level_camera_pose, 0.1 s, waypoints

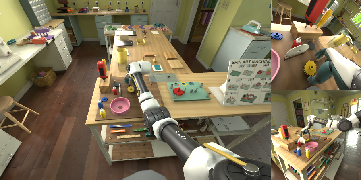R -29 556 636, 0 100 0, -63 0 78, 78, tips 15 1 124, 24 93 125, 7 93 125, -10 41 66, -22 39 60. Base. Head -23 42. Camera 617, 0 69 73, 100 0 0
R493639409500600500437500578078t500500500i500500500m500500500r500500500l500500500 B500500500 E500500

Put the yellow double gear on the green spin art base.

R493648409500600500437500578078t499500500 E501499
